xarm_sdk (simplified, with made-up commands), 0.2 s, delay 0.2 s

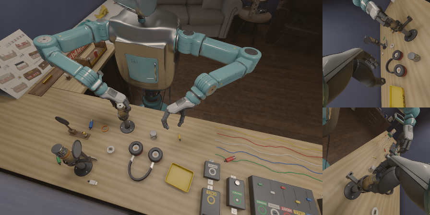R 437 -12 193, 0 0 -100, -2 100 0, 33, tips 14 22 125, 22 69 125, 4 71 125. L 487 267 233, 39 2 -92, -44 88 -17, 42, tips 15 -18 125, 21 -75 126, 4 -76 125. Base. Camera 834 302 823, -58 -15 -80, -26 97 0
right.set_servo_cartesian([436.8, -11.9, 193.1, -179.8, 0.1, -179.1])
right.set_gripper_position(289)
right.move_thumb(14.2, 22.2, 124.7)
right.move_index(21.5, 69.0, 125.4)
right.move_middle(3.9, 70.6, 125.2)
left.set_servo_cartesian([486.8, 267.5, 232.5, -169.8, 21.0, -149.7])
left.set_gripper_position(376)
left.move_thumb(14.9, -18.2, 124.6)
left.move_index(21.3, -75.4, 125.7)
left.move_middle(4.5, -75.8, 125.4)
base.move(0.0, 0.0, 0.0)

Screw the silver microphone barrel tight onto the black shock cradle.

right.set_servo_cartesian([437.2, -10.0, 192.9, -179.6, 0.1, -215.5])
right.set_gripper_position(156)
right.move_thumb(17.2, 40.1, 119.7)
right.move_index(21.0, 57.6, 122.7)
right.move_middle(4.2, 65.4, 123.6)
left.set_servo_cartesian([487.1, 267.8, 231.4, -169.8, 21.0, -149.7])
left.move_thumb(15.0, -18.0, 124.6)
left.move_index(21.2, -75.5, 125.7)
left.move_middle(4.5, -75.9, 125.3)
base.move(0.1, 0.0, 0.0)
